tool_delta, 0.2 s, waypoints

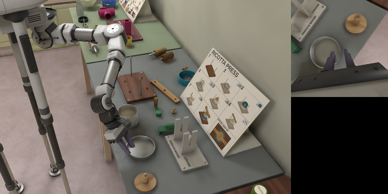R -60 928 813, 45 87 -21, -42 0 -91, 28. Base. Camera 989, 0 63 78, 100 0 0

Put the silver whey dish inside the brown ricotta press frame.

R499500534499500501501 B500500500
